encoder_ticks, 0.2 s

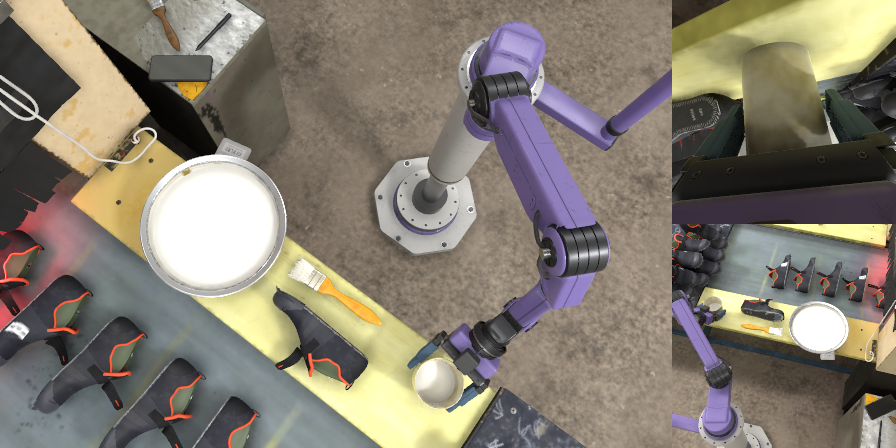R joints -14 -32 62 109 -117 53 170, 542 240 57, 82 -17 -54, 20 98 0, 94. Camera 598 60 1108, -18 -14 -97, -60 80 -1
1892,1679,2749,3290,720,2647,3986,94

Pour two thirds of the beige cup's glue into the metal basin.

1894,1677,2749,3292,715,2647,3988,86
